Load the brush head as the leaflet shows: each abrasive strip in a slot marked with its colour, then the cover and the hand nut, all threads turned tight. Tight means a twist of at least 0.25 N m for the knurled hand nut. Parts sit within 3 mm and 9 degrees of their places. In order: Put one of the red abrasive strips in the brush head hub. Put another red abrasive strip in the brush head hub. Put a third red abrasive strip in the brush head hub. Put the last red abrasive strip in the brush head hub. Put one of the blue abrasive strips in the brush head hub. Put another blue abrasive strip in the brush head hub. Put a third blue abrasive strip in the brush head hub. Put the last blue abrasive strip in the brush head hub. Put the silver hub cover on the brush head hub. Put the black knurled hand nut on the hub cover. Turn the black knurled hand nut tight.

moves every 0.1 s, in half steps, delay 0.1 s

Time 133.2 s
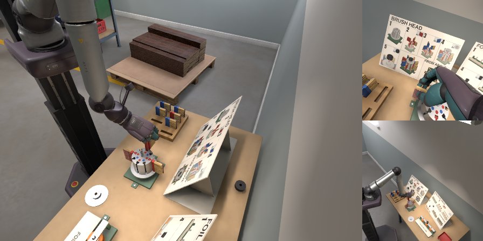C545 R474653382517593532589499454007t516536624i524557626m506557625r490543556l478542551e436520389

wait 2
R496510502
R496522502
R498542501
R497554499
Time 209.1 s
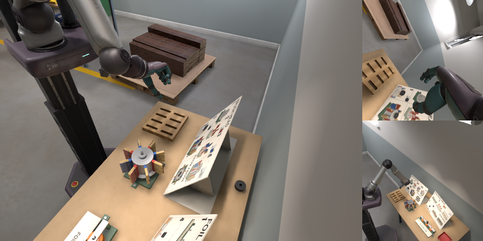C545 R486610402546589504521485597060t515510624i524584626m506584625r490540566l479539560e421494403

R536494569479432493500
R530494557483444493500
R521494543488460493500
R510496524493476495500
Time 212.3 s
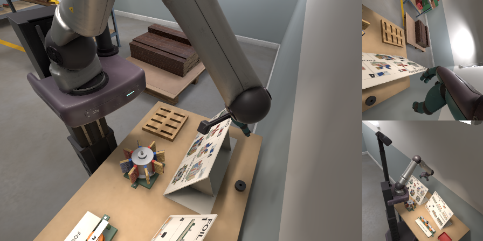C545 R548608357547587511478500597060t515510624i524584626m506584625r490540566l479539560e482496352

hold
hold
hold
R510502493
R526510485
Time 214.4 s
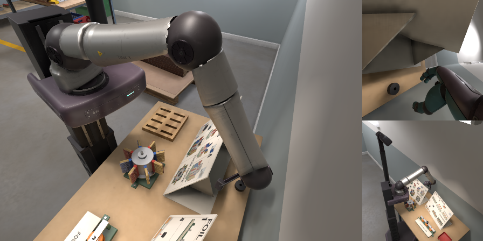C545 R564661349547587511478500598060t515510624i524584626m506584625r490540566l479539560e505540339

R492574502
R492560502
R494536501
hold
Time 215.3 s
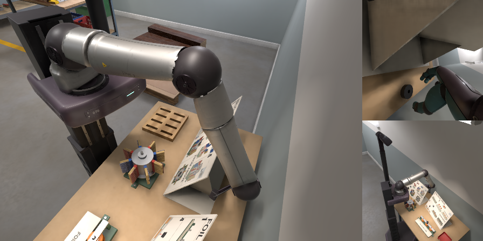C545 R563676350548587511478500598060t515510624i524584626m506584625r490540566l479539560e507554337

R504538500
R504548500
R504550500
R502548499t500505500i500495500m500495500
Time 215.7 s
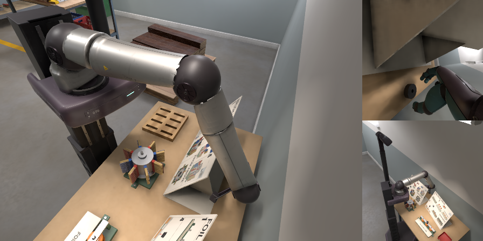C545 R564682349547587511478500598060t515510624i524584626m506584625r490540566l479539560e508562338

R500540500
R498532501i500495500m500495500
R498520501t500504500i500495500m500495500
Rt500504500i500495500m500495500
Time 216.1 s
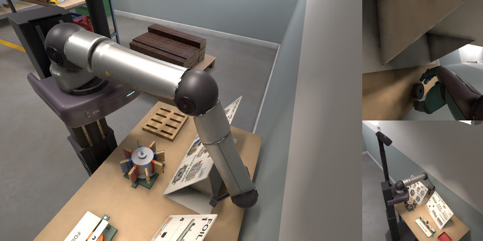C545 R564689349547587511478500598051t515514624i524579626m506580625r490540566l479539560e508567338

Rt500504500i500494500m500495500
Rt500504500i500494500m500495500
Rt500504500i500494500m500495500
Rt500504500i500494500m500495500
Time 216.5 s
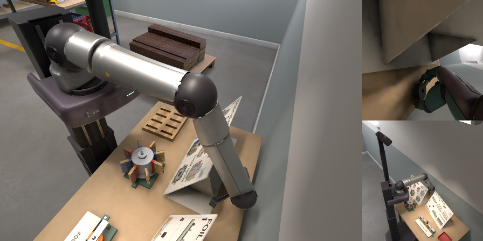C545 R564690350548587511478500598041t515518625i524574626m506573625r490540566l479539560e508568338

Rt500499500i500493500m500501500
Rt500505499i500496499m500498499r500500499
Rt501514497i500493498m500494498r500500497l500500498
Rt502523495i499490497m500490497l501500497
R496492497t502523495i499489497m500490497r500500497e497494495
R495476498i499488497m500489497r500500497l501501497e498478492
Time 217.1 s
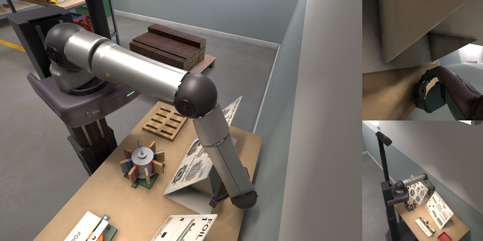C545 R565690350547587511478499598037t515520624i524572625m506571625r490540564l479539558e508568338

R494452501498500501500t501518496i499489498m500491497r500500497e500448496
R490428503t501515497i499491498m500493498r500500497l500500498
R490408503r500500497l500500498
R494396501l500500498
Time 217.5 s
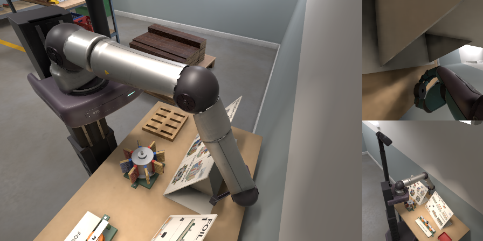C545 R564682350547588510479500598037t515520624i524572625m507571625r490540560l479540555e507558337

R500390500500498500500r500501497l500501498
R504388498
R504388498l500501498e486410511
R504388498r499501499e481412511
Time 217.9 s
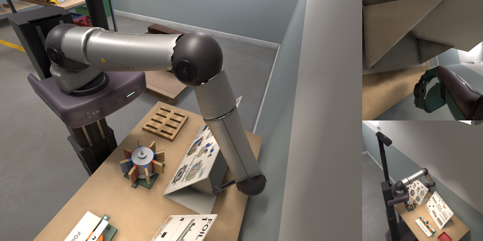C545 R564664349547588510478501598037t515520624i524572625m507571625r490541557l479541553e506542339

R502388499500500500500
R500386500r500501499l500501499
R495384503
R491382504
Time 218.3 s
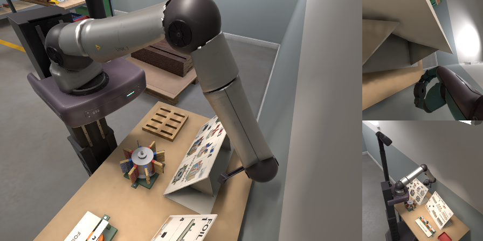C545 R565648349547588510478501598037t515520624i524572625m507571625r490542557l478541551e503530341

R487382504r499501499
R487382504
R478386509
R464394518e450420525
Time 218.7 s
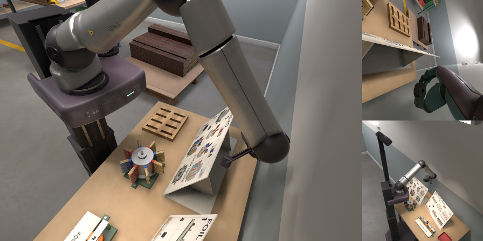C545 R563629350547588510478501598037t515520624i524572625m507571625r490542556l478542551e497516346

R453414523e448426521
R450442525
R459468520
R474486510
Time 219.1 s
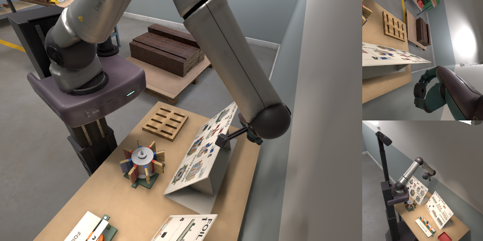C545 R556614354547588510478501598037t515520624i524572625m507571625r489543556l478542551e487502350

hold
hold
R496498500
hold
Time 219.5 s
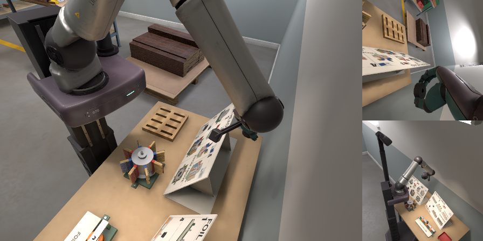C545 R554613354547588510478501598037t515520624i524572625m507571625r489543556l478542551e487501350

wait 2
B497500500
B489501500
B477502500
B465502500
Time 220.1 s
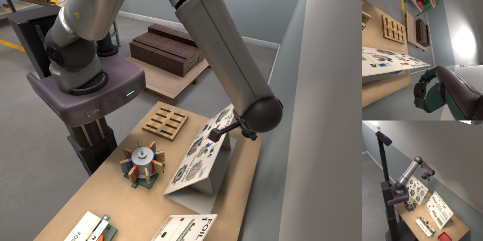C545 R554613355547588510478500598037t515520624i524572625m507571625r489543556l478542551e485501352

B454503500
B445503500
B439504500
B435504500
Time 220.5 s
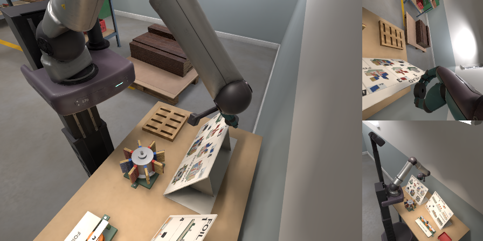C545 R538613371547588510478501598037t515520624i524572625m507571625r489543556l478542551e468500370

B434505500
B435504500
B438504500
B444503500
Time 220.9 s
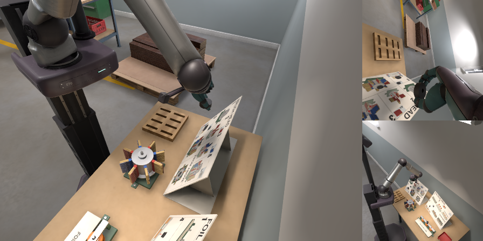C545 R521613389547588510478501598037t515520624i524572625m507571625r489543556l478542551e453501385

B452503500
B461503500
B472502500
B485501500
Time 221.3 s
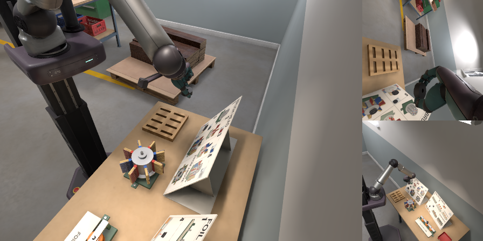C545 R505612405547588510478501598037t515520624i524572625m507571625r489543556l478542551e437501402

hold
hold
hold
hold
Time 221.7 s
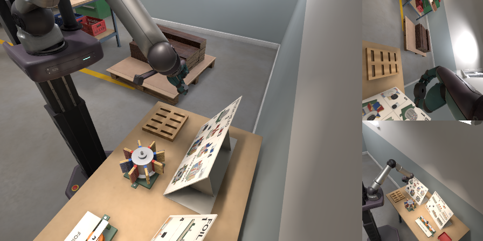C545 R503613406547588510478501598037t515520624i524572625m507571625r489543556l478542551e436501402

hold
R485502492500502500500
R476512478500504500500
R456526455500510500500
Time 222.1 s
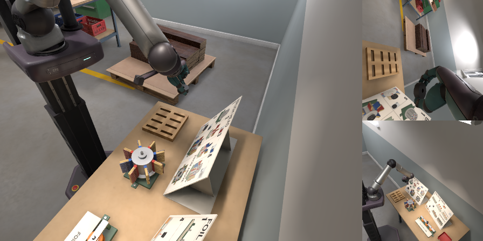C545 R503613406547588510478501598037t515520624i524572625m507571625r489543556l478542551e436501402

R437538439502512499500
R422546427502516499500
R415552421502518499500
R413552418500518500500
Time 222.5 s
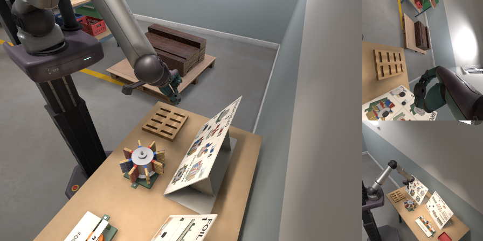C545 R495618398548588508484500599037t515520624i524572625m507571625r489543556l478542551e434502397

R412554416500518500500
R412554416500518500500
R412554416500518500500
R412556416500518500500
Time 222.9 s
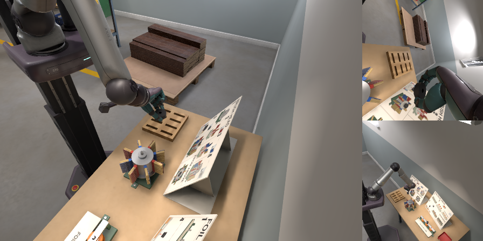C545 R481627383549587503494500600037t515520624i524572625m507571625r489543556l478542551e431505388

R417558420500516500500
R429570432500514500500t502516497i499492499e481554429
R447578450500510500500e488562435
R466576472e499562447
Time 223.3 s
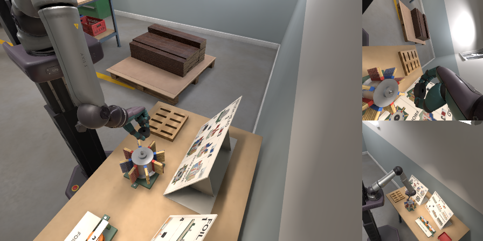C545 R468637370549587498504500600037t516520624i524572625m507571625r489543556l478542551e428512377

R483564488500504500500
R494548496
R496536502
R496524502
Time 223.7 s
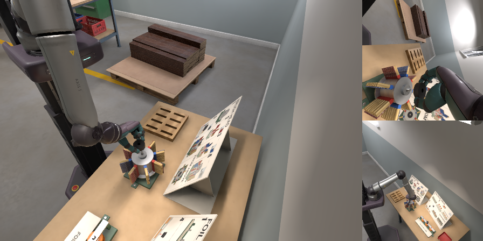C545 R464650366549587497507499600037t516520624i524572626m507571625r489543556l478542551e429522369

hold
hold
hold
R498498501
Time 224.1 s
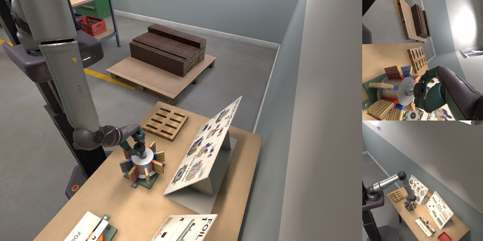C545 R464652366549587497507499600037t516520624i524572626m507571625r489543556l478542551e429523368

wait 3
R500498500
hold
hold
R498498501
hold
hold
R498500501
R499506503
R500510504
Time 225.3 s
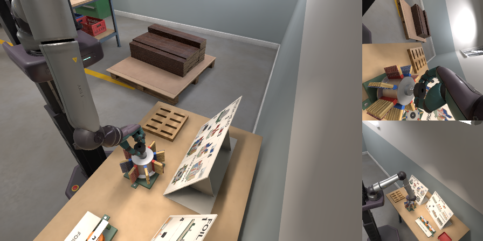C545 R465652366549587497507499600037t516520624i524572626m507571625r489543556l478542551e429523368

R500512504498500501500
R501512502t500516497
R498514501
R498514501
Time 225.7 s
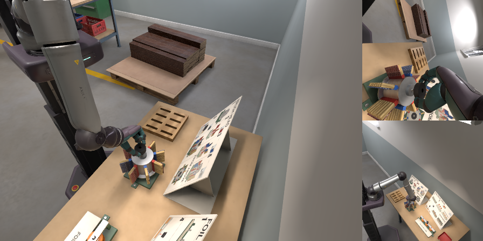C545 R465654366548588497507500600037t516520624i524572626m507571625r489543556l478542551e430525368

R498514501
R498498501t501518497i499491498m499492498
Rt502519496i499490498m499491498
hold
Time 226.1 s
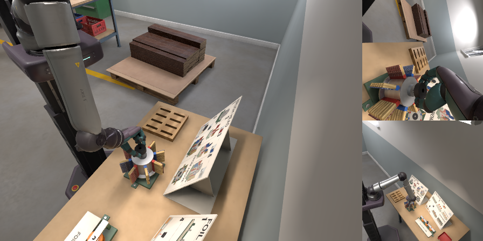C545 R465655366548588497507500600037t515520624i524571626m506571625r489543556l478542551e430526368

hold
hold
hold
Rt502516497i499492498m500493498r500501500
R500496500
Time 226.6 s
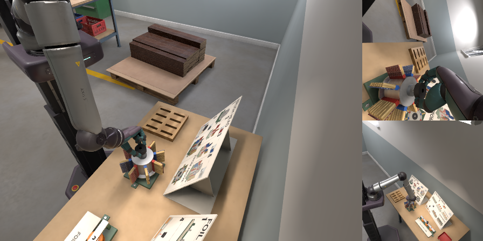C545 R465655366548588496507500600037t515520624i524571626m506571625r489543556l478542551e430525368

R499490498
R497490499501500502500
R496492500504500503500
R496500500
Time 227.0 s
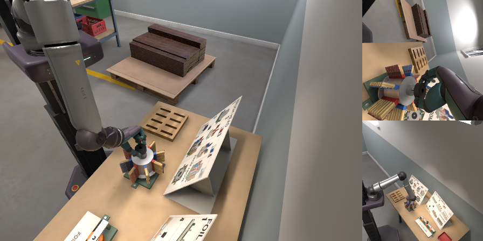C545 R465654366548588497507500600037t516520624i524572626m506571625r490543556l478542551e430525368

R497506499
R497512499
R496514502
R496514502
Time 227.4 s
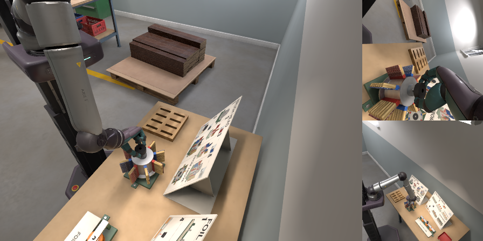C545 R465655366547588498507498600037t516520624i524572625m506571625r490543556l478542551e431526368

R498498501t502519496i499490498m500492497
hold
Ri499491498
Rm500492498
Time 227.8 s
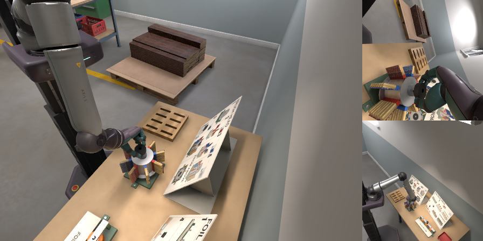C545 R465655366547588498507498600037t515519624i524571625m506570625r490543556l478542551e431526368

hold
hold
Rt501516496i499492498m500494498
R498500501t501516497
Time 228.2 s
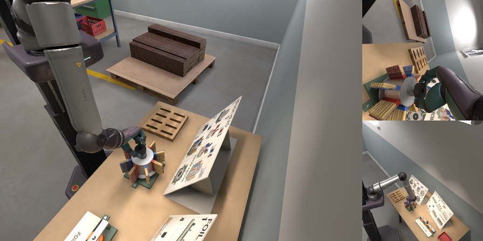C545 R465655366547588498507499600037t515519624i524571625m506571625r490543556l478542551e431526368

R498502501
Rm500493498
Rt501517497
Rt502519496i499491498m500492498
Rt502521495i499490498m500491497
R496500502t502523495i499489498m500490497
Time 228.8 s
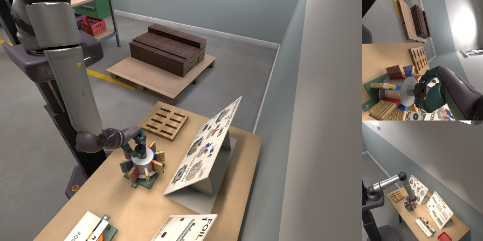C545 R465655366547588498507499600037t515519624i524571625m506571625r490543556l478542551e431526368

R496498502
R499498503
R501496502t502522495m500491497
R500496500t502516497i499492498m500493498
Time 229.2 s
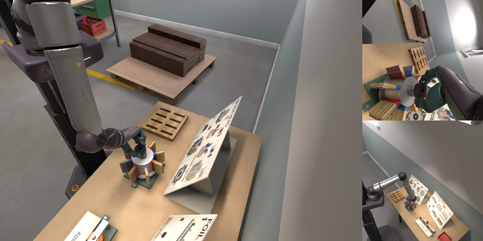C545 R465655366547588498507499600036t515520624i524571625m506571625r490543556l478542551e431526368

R500498500
hold
R498502501t501516497
R498504501
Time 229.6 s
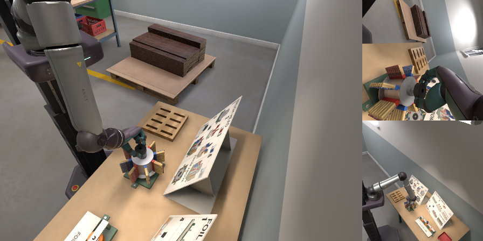C545 R465655366547588498507499600037t516520624i524572625m507571625r490543556l478542551e431526368

R498504501
R498504501
R497504499t502519496i499491498m500492498
R497500499t502521495i499489498m499491497
R496498497t502523495
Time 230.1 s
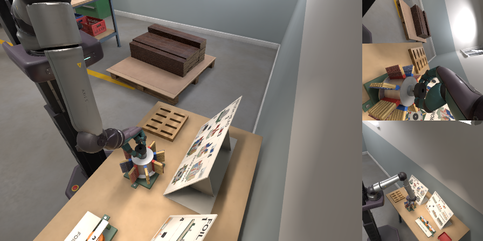C545 R465655366547588498507499600037t515520624i524571625m507571625r490543556l478542551e431526368

hold
R493498499m500490497
Rt501518496i499490498m500492498
Rt501515497i499491498m500493498
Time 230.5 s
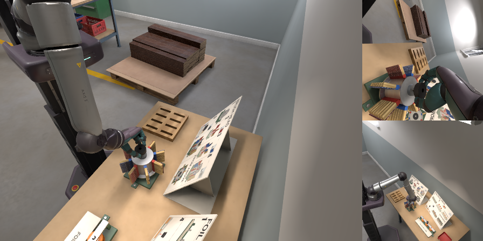C545 R465655366547588498507499600036t515520624i524572625m506571625r490543556l478542551e431526368

R496500502
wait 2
R498502501
R499502503
Rt502516496
Rt502519496i498490498m500492498
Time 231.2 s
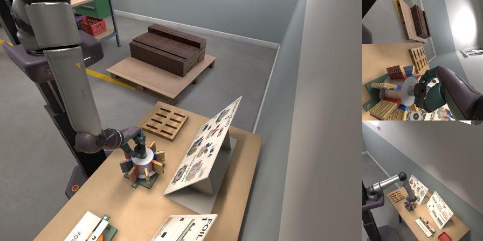C545 R464655366547588498507499600037t515520624i524572625m506571625r490543556l478542551e431526368

R499500503t502521495i498489498m500491498
R498498505t502523495
R500498504
R501496506m500490497
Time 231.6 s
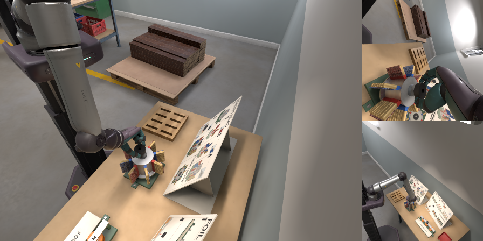C545 R464655366547588498507499600037t515520624i523571625m506571625r490543556l478542551e431526368

R503496505t502518496i499490498m500492497
R501498502t501515497i499491498m500493498
R500500500
R497502499
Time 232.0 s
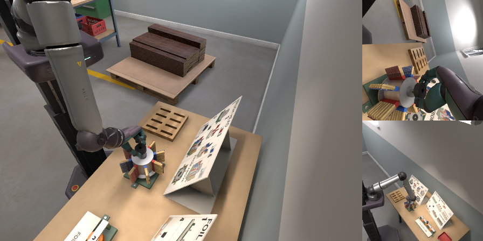C545 R465655367547588498507499600037t516520624i523572626m506571625r490543556l478542551e431526368

R497504499
hold
R497504499t501516497
Rt502519496i499490498m500492497
